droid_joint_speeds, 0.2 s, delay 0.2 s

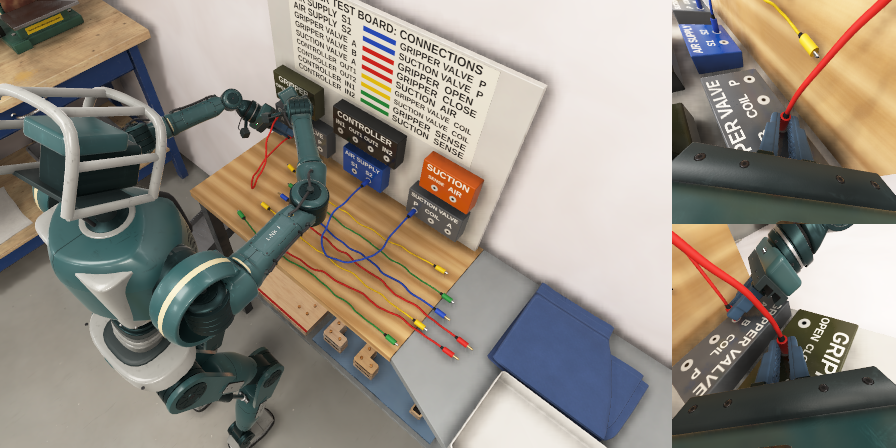R joints 86 -2 -84 49 -94 37 -116, 659 164 206, 49 67 -57, 1 64 77, 13. L joints 56 36 -51 62 101 -52 13, 658 191 76, 45 -69 -57, 1 65 -76, 13. Torso joints 407. Base. Camera -81 -668 1105, 44 40 -81, 66 -75 -1

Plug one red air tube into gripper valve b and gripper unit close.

[0.04, 0.10, -0.08, 0.25, -0.14, -0.02, 0.27, 1.00, -0.09, 0.13, 0.01, 0.27, -0.03, 0.08, 0.12, 1.00, 0.000, 0.004, 0.000, 0.00]
